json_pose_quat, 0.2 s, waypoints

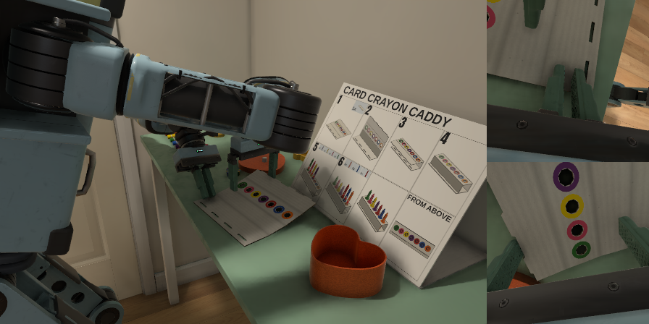R 469 -69 42, -4 0 -100, -100 -7 4, 110. L 358 -30 19, -6 -69 -72, -99 -6 15, 10. Base. Camera -2 -818 500, 46 78 -42, 86 -52 -2
{"right": {"position": [0.469, -0.069, 0.042], "rotation": [0.013, 0.731, -0.682, -0.015], "gripper": 0.110}, "left": {"position": [0.358, -0.030, 0.019], "rotation": [0.301, 0.695, -0.614, 0.222], "gripper": 0.010}, "base": [0.000, 0.000, 0.000]}

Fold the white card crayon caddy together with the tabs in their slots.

{"right": {"position": [0.459, -0.069, 0.064], "rotation": [0.015, 0.733, -0.680, -0.018]}, "left": {"position": [0.358, -0.030, 0.014], "rotation": [0.298, 0.697, -0.615, 0.218]}}
